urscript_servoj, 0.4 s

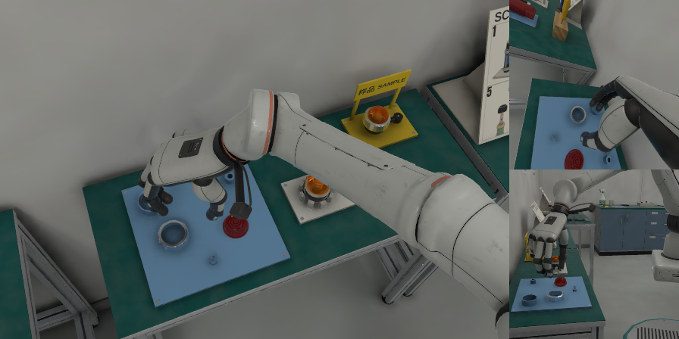R joints -35 30 87 25 48 -77, 556 475 104, -1 -1 -100, 24 97 -1, 67, tips 21 22 177, 34 111 178, 9 111 178, -14 57 94, -30 56 85. Torso joints 396. Camera 147 393 880, 53 -4 -84, -2 -100 4
servoj([-0.6097, 0.5221, 1.5123, 0.4326, 0.8346, -1.3491])
rq_move(130)
set_thumb([0.021, 0.022, 0.177])
set_index([0.034, 0.111, 0.178])
set_middle([0.009, 0.111, 0.178])
set_ring([-0.014, 0.057, 0.094])
set_little([-0.030, 0.056, 0.085])
set_torso([0.396])

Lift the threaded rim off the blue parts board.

servoj([-0.6779, 0.5387, 1.5458, 0.4500, 0.6705, -1.1770])
set_index([0.034, 0.110, 0.178])
set_middle([0.009, 0.110, 0.178])
